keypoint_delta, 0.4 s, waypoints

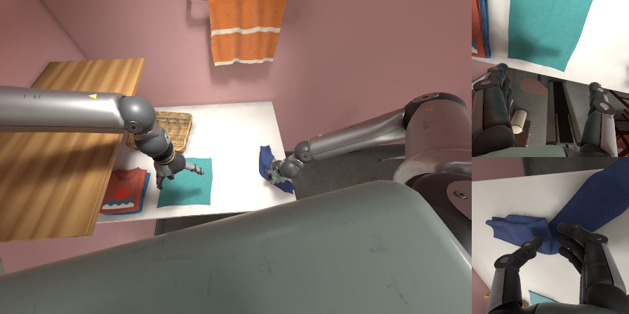R 185 756 328, -4 94 33, 12 34 -93, 26, tips 0 -23 145, 23 21 147, 0 21 147, -23 21 147. L -203 569 231, 0 100 0, 97 0 24, 126, tips 0 76 145, 23 -74 147, 0 -74 147, -23 -74 147. Base. Camera 798, 0 88 48, 100 0 0

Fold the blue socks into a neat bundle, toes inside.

R501463500500513477503504465t500500501i500501500m500501500r500500500 L500500500 B500500500
